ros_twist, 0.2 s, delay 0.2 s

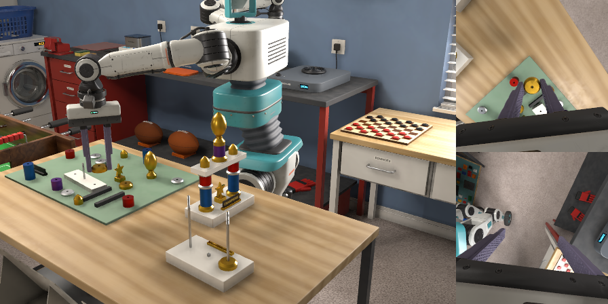R 138 -506 1093, 0 0 -100, 0 -100 0, 128. L 171 667 1006, 1 1 -100, 72 69 1, 40. Base. Camera -684 1619 1506, 42 -84 -35, -90 -44 -1

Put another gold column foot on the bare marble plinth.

right_twist: {linear: {x: 0.000, y: 0.000, z: 0.000}, angular: {x: 0.00, y: 0.00, z: 0.00}}
right_gripper: {position: 0.128}
left_twist: {linear: {x: -0.223, y: 0.067, z: 0.039}, angular: {x: -0.02, y: 0.01, z: 0.00}}
left_gripper: {position: 0.000}
cmd_vel: {linear: {x: 0.000, y: 0.000}, angular: {z: 0.00}}
